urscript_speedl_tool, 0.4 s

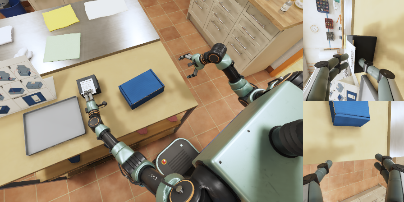R 222 741 559, -42 86 29, -40 -46 79, 103, tips 0 -61 146, 12 60 147, -12 59 147. L -366 824 412, -38 25 89, 9 97 -23, 24, tips 0 21 145, 12 -20 147, -12 -20 146. Base. Camera 1780, 2 91 41, 100 -2 0

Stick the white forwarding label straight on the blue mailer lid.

speedl(in_tool([0.000, 0.000, 0.000, 0.00, 0.00, 0.00]), a=5) # right
rq_move(46) # right
set_thumb([0.000, 0.000, 0.000]) # right
set_index([0.000, 0.000, 0.000]) # right
set_middle([0.000, 0.000, 0.000]) # right
speedl(in_tool([-0.001, -0.001, 0.000, 0.00, 0.00, 0.00]), a=5) # left
rq_move(223) # left
set_thumb([0.000, -0.010, 0.000]) # left
set_index([0.000, 0.014, 0.000]) # left
set_middle([0.000, 0.010, 0.000]) # left
set_base([0.000, 0.000, 0.000])
